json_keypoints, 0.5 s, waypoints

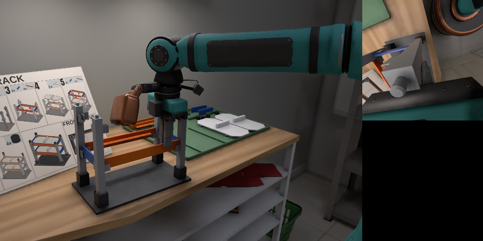R 526 -31 129, 0 0 -100, -87 50 0, 3. Camera 220 653 446, 34 -88 -33, -93 -38 4
{"arm": {"points": [525.9, -30.5, 248.9, 535.5, -36.2, 128.9, 516.0, -24.9, 128.9]}}

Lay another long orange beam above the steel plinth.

{"arm": {"points": [525.2, -30.7, 246.6, 539.8, -39.1, 126.6, 510.7, -22.2, 126.6]}}
